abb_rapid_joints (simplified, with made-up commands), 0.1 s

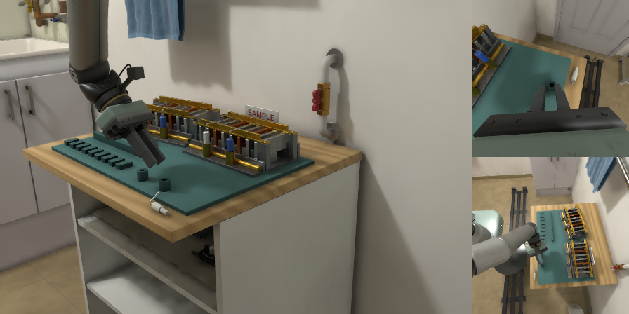R joints -130 -50 -123 137 76 -78 147, 423 -144 69, 19 -64 -74, -91 -39 10, 19. Torso joints 455. Base. Camera -70 -950 400, 62 71 -34, 75 -66 -2
MoveAbsJ [-130.0,-50.5,-123.4,137.0,76.4,-78.1,147.5], v10, fine, tool0;
g_MoveTo 18.5;
Set_torso [455.1];
Set_base [0.0,0.0,0.0];

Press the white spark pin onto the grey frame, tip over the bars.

MoveAbsJ [-125.2,-51.6,-125.4,136.8,77.6,-79.4,156.6], v400, fine, tool0;
Set_base [0.0,0.1,0.0];
